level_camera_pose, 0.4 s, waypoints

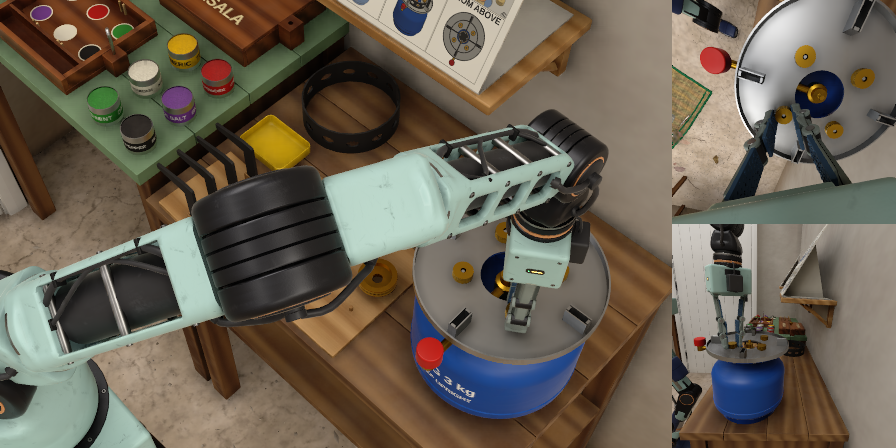R 196 972 552, 1 100 0, 19 0 98, 24. Camera 1214, -2 82 57, 100 2 0
R549743388501600500519500598024

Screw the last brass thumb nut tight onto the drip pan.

R549743388500600500558500581000
